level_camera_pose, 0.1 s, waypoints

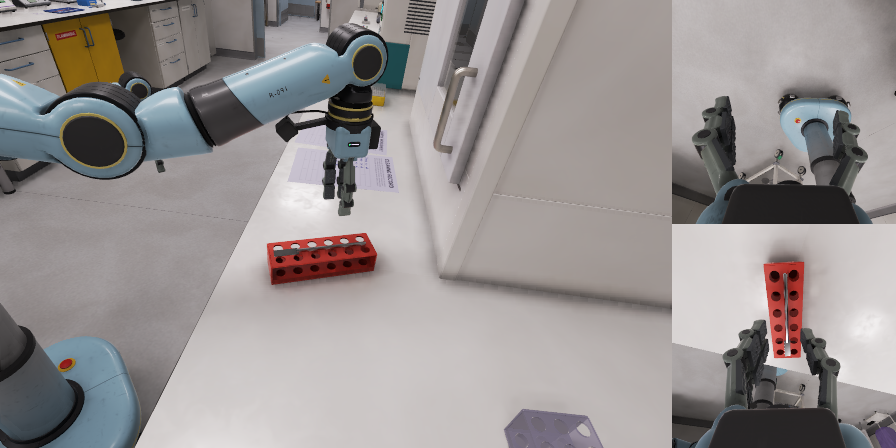R 37 326 489, 1 100 0, 26 0 -96, 40. L -514 549 960, 0 100 0, 64 0 -77, 104. Camera 1373, 6 61 79, 100 -9 0
R509582372501600500526500404040 L371637490500600500564500423104

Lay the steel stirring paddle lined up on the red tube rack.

done
